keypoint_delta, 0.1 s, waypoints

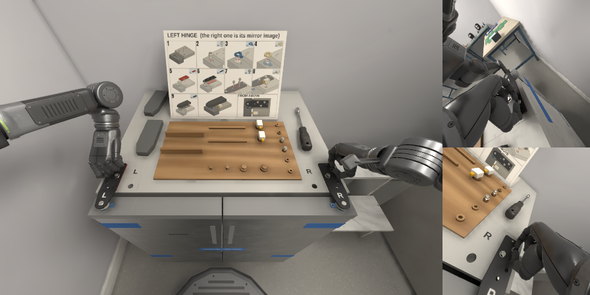R 342 461 307, -1 100 3, -2 -3 100, 0, tips 18 35 106, 19 55 108, 6 45 63, -10 42 56, -22 42 51. L -330 461 303, 0 100 -4, 3 4 100, 0, tips 16 -36 106, 19 -56 108, 6 -45 62, -10 -42 56, -22 -42 51. Base. Head 0 43. Camera 466, 0 76 65, 100 0 0

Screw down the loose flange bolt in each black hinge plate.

R497501498498501501512500499t501508495i502490494m500500501r501499500l501499500 L500501499501499499487499501t502493496i501509495m500500500r500500500l501501501 B500500500
